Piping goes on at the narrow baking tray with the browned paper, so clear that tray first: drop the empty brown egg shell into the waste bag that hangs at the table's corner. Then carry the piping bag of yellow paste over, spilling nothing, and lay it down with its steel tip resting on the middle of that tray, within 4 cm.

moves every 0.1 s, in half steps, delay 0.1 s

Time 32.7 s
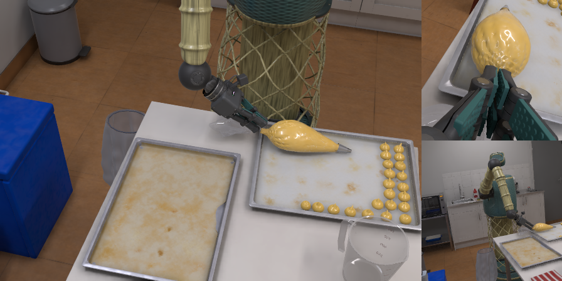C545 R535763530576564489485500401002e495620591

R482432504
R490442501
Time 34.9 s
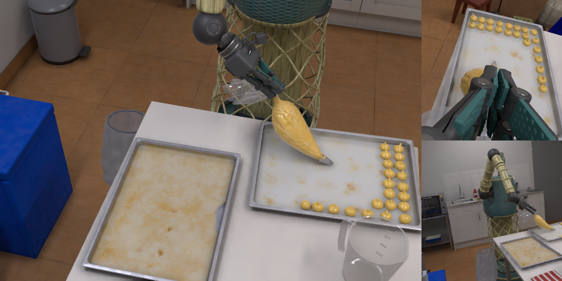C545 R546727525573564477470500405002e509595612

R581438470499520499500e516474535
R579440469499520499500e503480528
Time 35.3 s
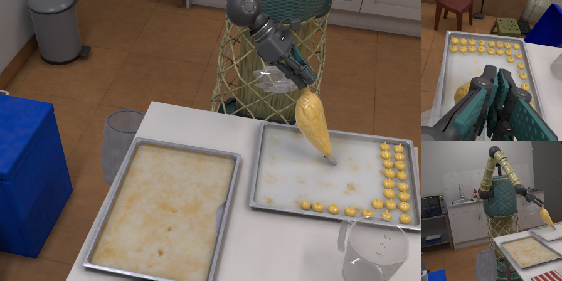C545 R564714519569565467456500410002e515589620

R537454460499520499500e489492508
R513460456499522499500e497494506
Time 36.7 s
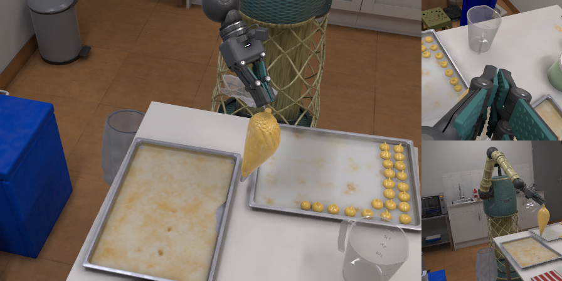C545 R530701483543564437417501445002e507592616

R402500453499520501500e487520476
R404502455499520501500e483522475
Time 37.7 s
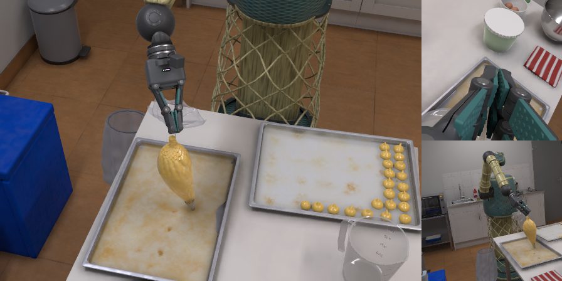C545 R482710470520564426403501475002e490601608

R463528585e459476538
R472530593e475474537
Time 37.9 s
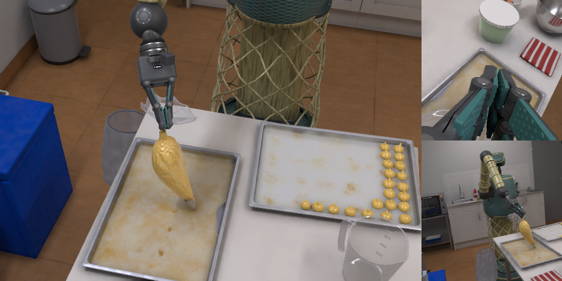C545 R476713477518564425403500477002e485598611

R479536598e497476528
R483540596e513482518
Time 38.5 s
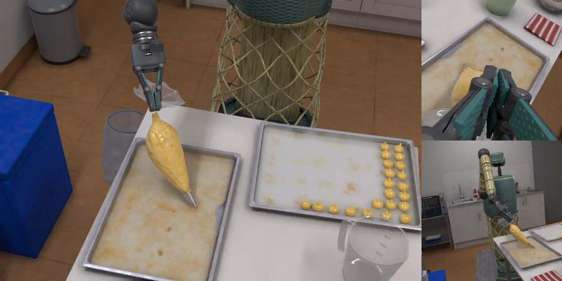C545 R468727507517564425403500478002e485593617

R487578566
R490582558
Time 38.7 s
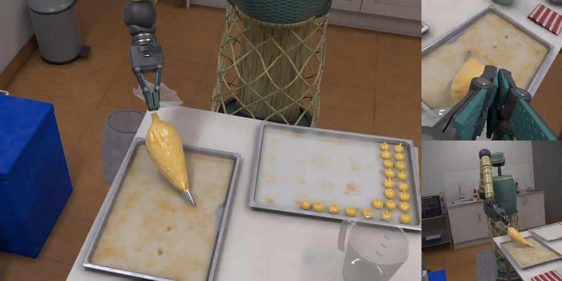C545 R467735515517564425403500478002e486595614

R490576549
R493568538
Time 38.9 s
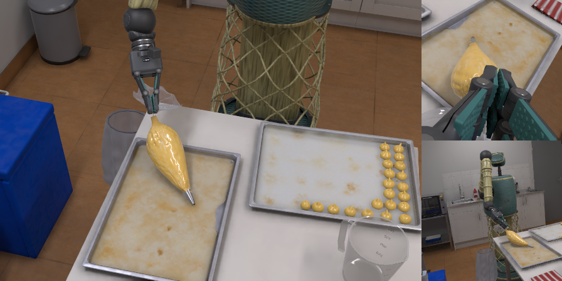C545 R465744522517564425403500478002e485600610

R496558530
R496548521
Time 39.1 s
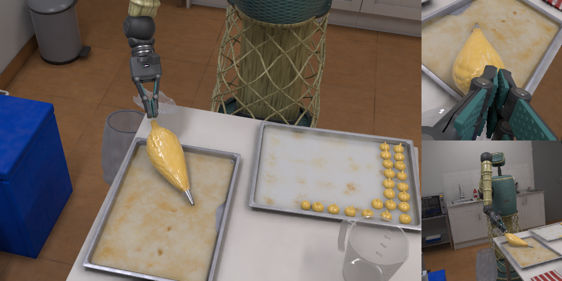C545 R464752526518564425403500477002e484604605

R497536514e503528475
R500528508e506522480
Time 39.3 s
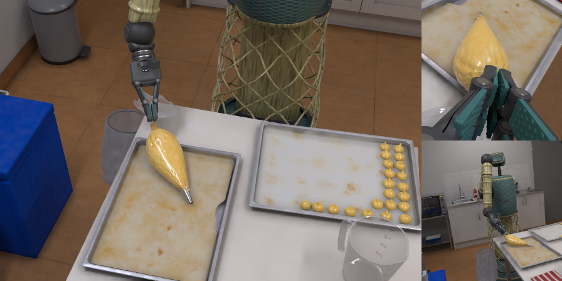C545 R464757528517564425403500478002e483608602

R503516503e501512490
hold
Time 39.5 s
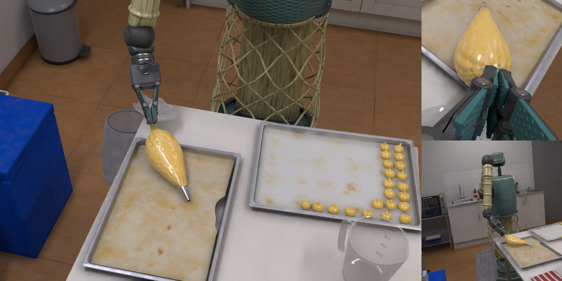C545 R463760529518564425403500478002e484610600

hold
hold
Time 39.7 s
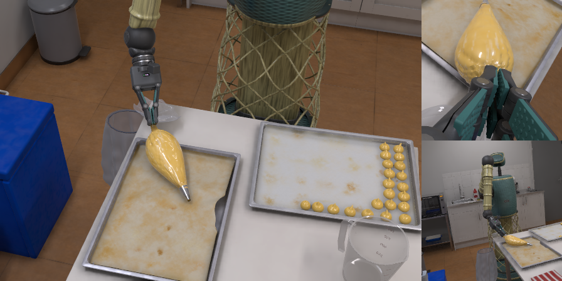C545 R464761529517564425403500478002e484611600

hold
hold
hold
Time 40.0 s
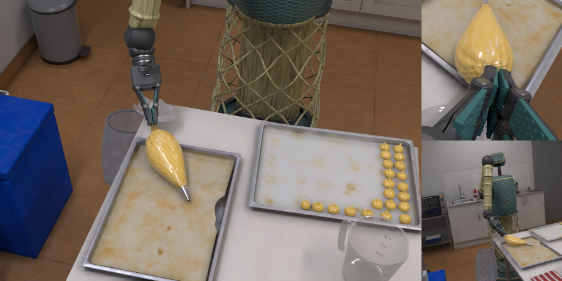C545 R464761529517564425403500478002e484611600

hold
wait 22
R506500503500506500500
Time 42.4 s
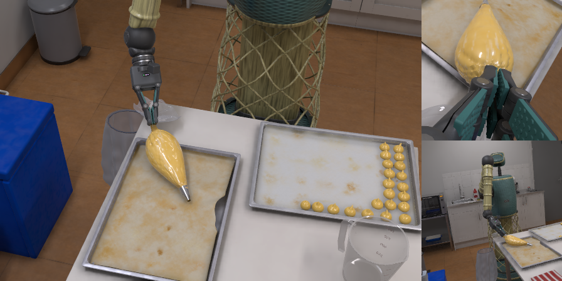C545 R464761529517564425403500478002e484611600

R513500507500514500500
R521500510501520501500
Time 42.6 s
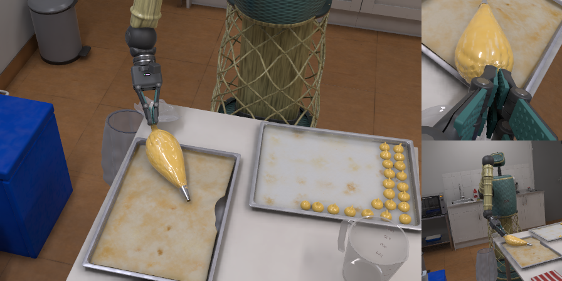C545 R464761530515564424402501481002e485611599

R525498511501524501500
R527498513501526501500
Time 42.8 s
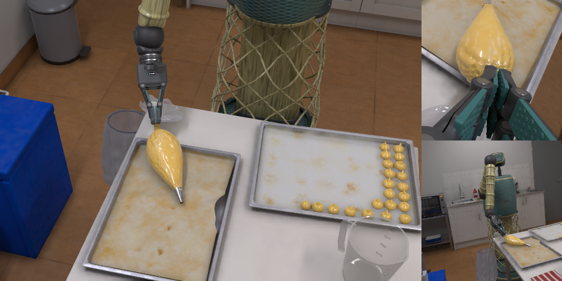C545 R467761531509564424401500488002e490610599

R524500513500526500500
R524500513500526500500
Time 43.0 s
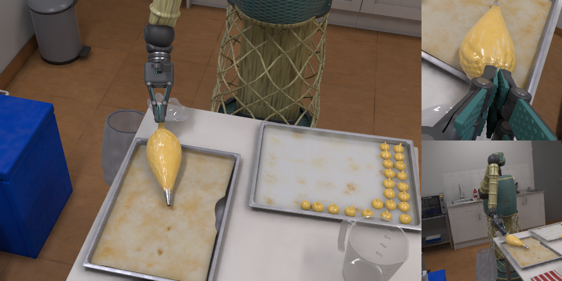C545 R470761532501564423400500498002e498610598

R523500514501524501500
R517498511501518501500e581508496
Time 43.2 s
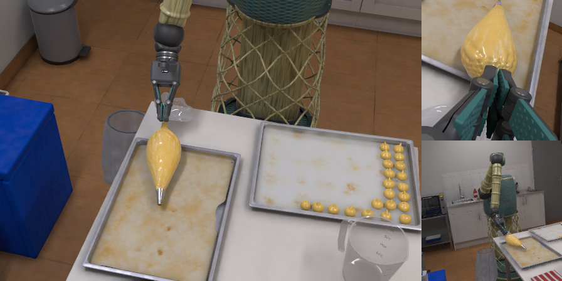C545 R472761533494564424400500508002e506610597

R511498506500512500500e571512494
Re542508497
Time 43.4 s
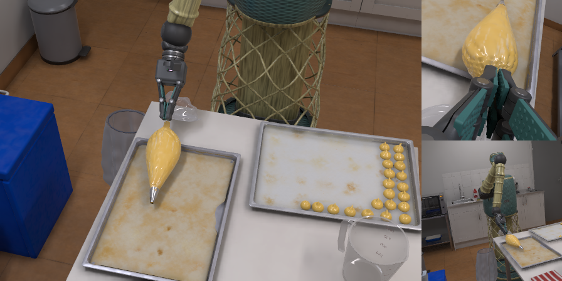C545 R474761534490564424401500513002e515611597

R500500503
hold
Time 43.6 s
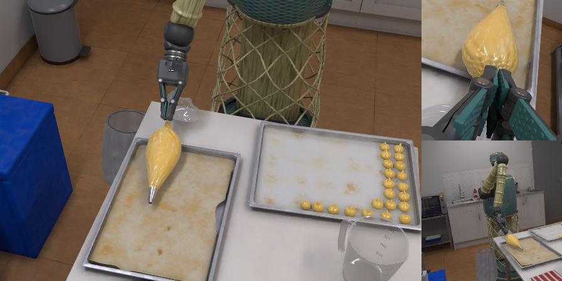C545 R474761534489564424401500515002e520612596

hold
hold
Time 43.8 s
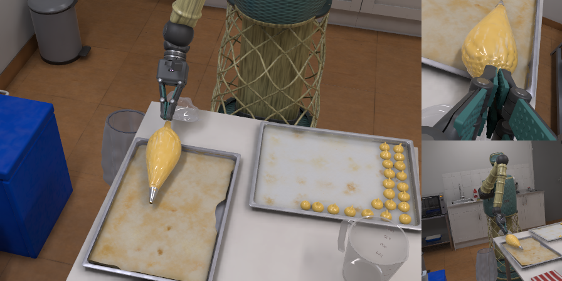C545 R474761535489564424401500515002e521612596

hold
hold
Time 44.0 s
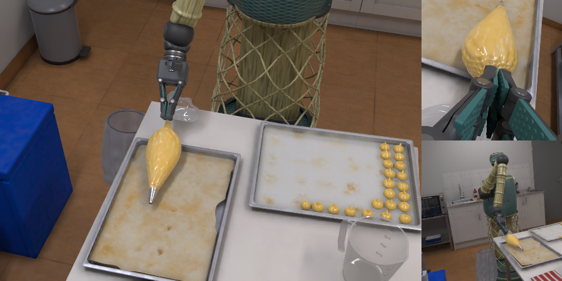C545 R474761534489564424401500515002e521612596

hold
hold
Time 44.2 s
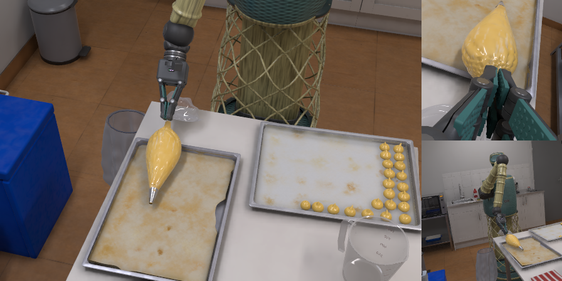C545 R474761535489564424401500515002e521612596

R496498501500494500500
R490498501500490500500
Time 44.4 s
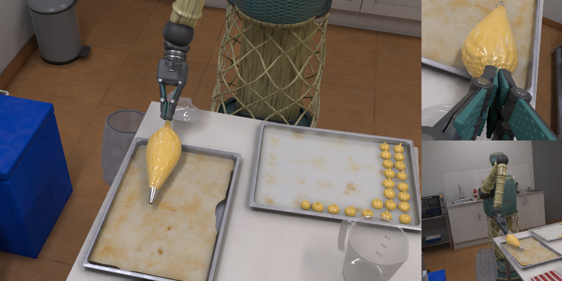C545 R474761534489564424401500514002e521612596

R484498501500484500500
R482498501501480499500
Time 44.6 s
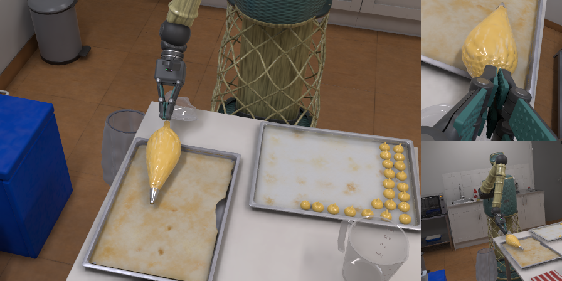C545 R473761534492564424400500510002e517612596

R484498501503484500500
R487498501501488501500
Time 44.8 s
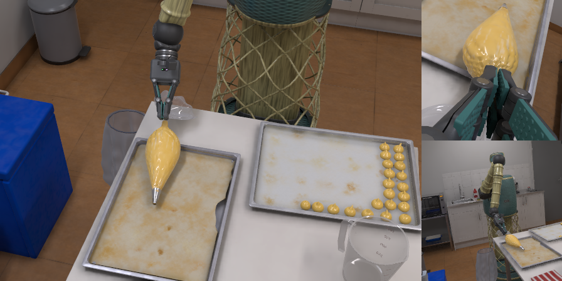C545 R471761535498564424400500503002e511611597

R494498500
R500498500500498500500
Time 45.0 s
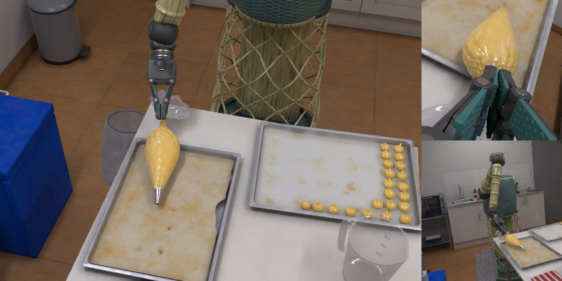C545 R470761535500565424400500499002e508611597

R500500500
hold
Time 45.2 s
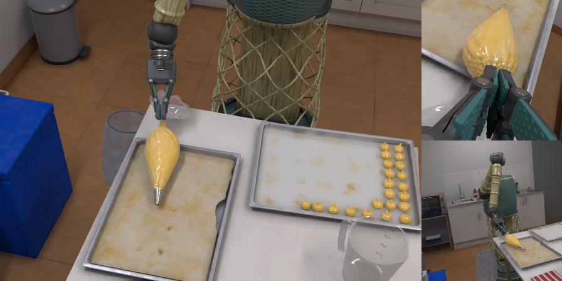C545 R470761534501565424400500499002e507610597

R499500501500498500500
R494498500500494500500
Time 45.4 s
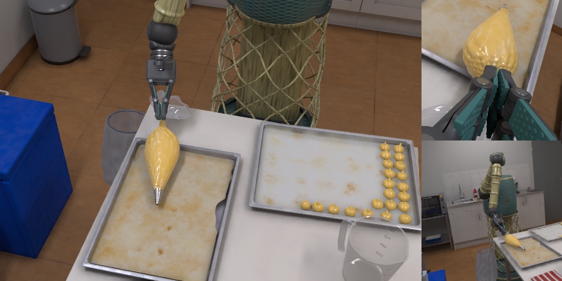C545 R469761534501565424400500499002e507611597

R490498499500490500500
R489500500499488499500
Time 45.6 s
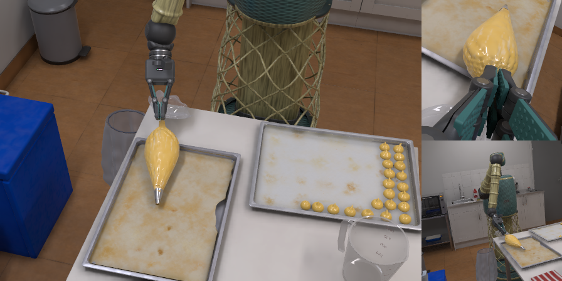C545 R469760534503564424400500496002e505610597

R490500501499488499500
R494500500
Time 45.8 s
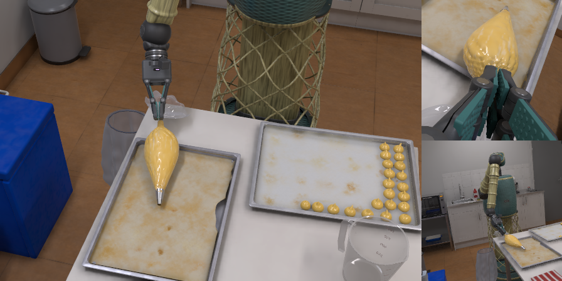C545 R467761534507564423400500491002e501610597

hold
hold
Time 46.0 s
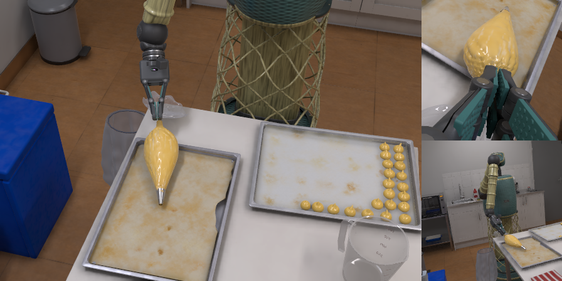C545 R467761534508564423401500489002e498610597

hold
hold
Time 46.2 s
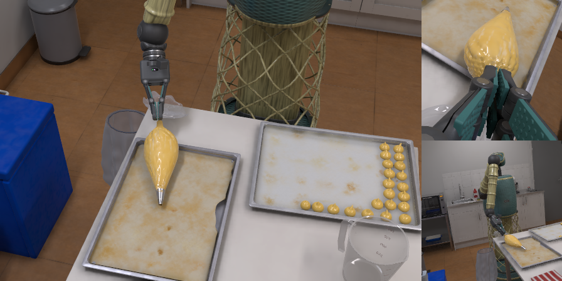C545 R467761534508564424401500489002e498611597

hold
hold
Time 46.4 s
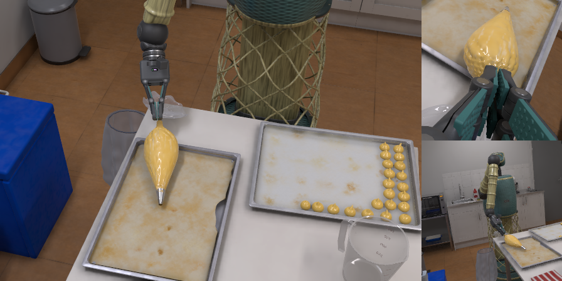C545 R467761534508564424401500489002e498610597

hold
R500500500500500500540
R499500501500500500540
R499500501500500500540
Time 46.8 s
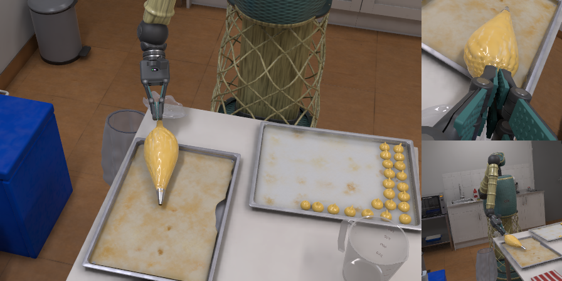C545 R467761534508564423401500489002e498611597

R500498500500500500540
R503498500501500501532
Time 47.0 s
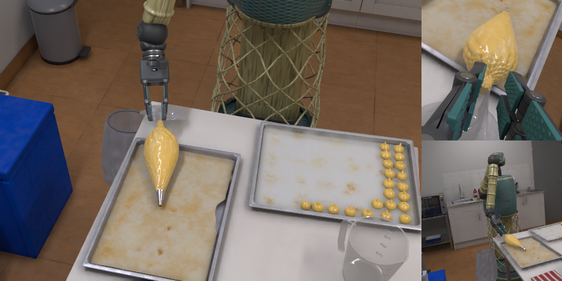C545 R467761534508564423401500489038e498611597

hold
hold
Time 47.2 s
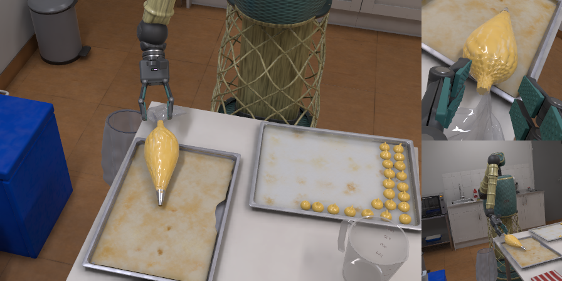C545 R467761534508564424401500489066e499610597

R500500500
R499494501
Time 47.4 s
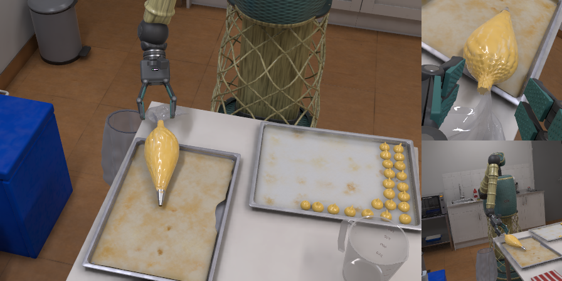C545 R467761534508564424401500489070e499610598

R499480507
R499458516
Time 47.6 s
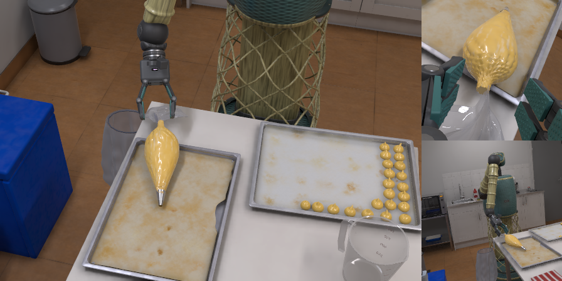C545 R467760534508564424401500489070e499610598

R499434524
R499418533
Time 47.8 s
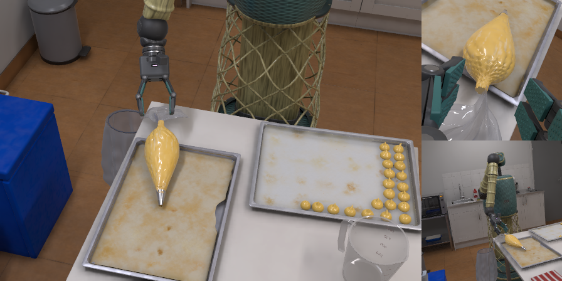C545 R467756536508564424401500489070e499606601

R499408535
R499412533e499428583
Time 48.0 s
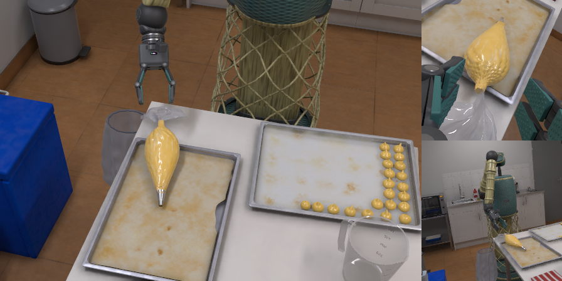C545 R466747539508564424401499490070e499599608

R497424528e497440576
R497442520e499456561
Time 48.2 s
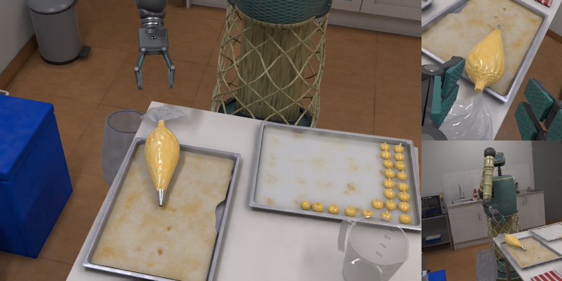C545 R466738543508564424401499490070e499590618

R499460513e499472544
R499478507e497484525
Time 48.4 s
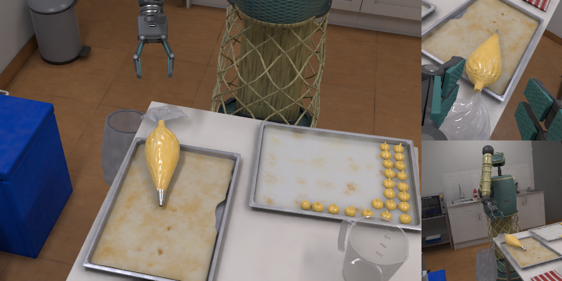C545 R466731545508564424401499489070e500585625

R500492503e497494511
Re499500501
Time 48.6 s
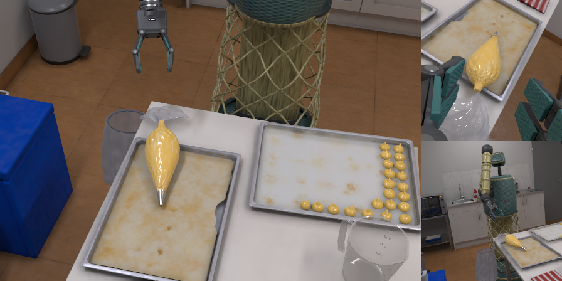C545 R466728546508564424401499489070e499583628

hold
hold
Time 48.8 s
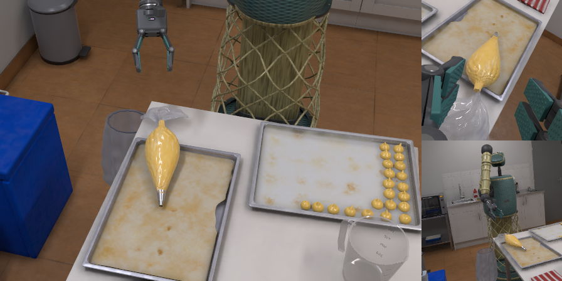C545 R466728546508564424401500489070e499583628

hold
hold
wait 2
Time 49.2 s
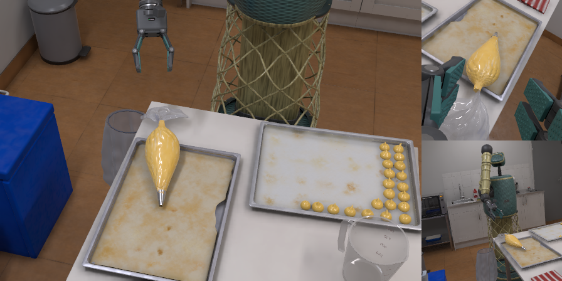C545 R466728546508564424401500489070e499583628

hold
hold
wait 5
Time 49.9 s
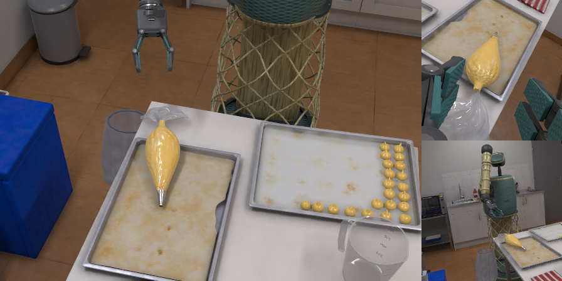C545 R466728546508564424401500489070e499583628

hold
hold
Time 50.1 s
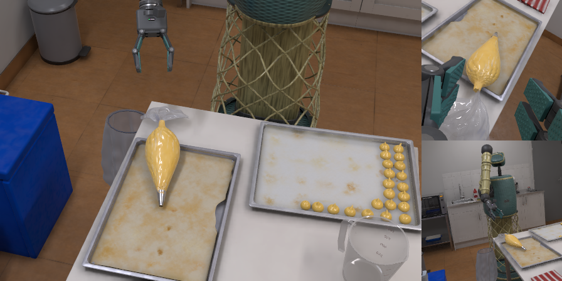C545 R466728546508564424401500489070e499583628

done
